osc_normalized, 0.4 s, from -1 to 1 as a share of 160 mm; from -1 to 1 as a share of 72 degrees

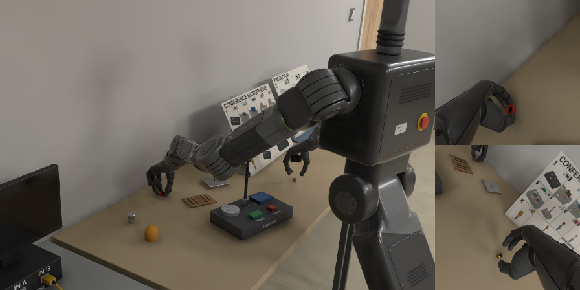R 437 -241 41, 0 0 -100, 90 43 0, 30, tips 15 25 124, 24 70 125, 6 69 125, -10 41 66, -21 39 59. L 627 233 15, 0 0 -100, -98 -18 0, 17, tips 15 -30 124, 23 -62 125, 7 -62 125, -10 -40 66, -21 -39 59. Base. Camera -694 1148 799, 70 -62 -35, -65 -76 5

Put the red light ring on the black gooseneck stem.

[0.000, 0.000, 0.000, 0.000, 0.000, 0.000, 0.38, 0.000, 0.000, 0.000, 0.000, 0.000, 0.000, 0.000, 0.000, 0.000, 0.000, 0.000, 0.000, 0.000, 0.000, 0.000, -0.065, 0.010, 0.406, 0.000, 0.000, 0.004, 1.00, 0.000, -0.020, -0.005, -0.004, 0.017, -0.004, -0.003, 0.013, -0.003, 0.000, 0.001, -0.024, 0.004, 0.000, -0.018, 0.000, 0.000, 0.000]
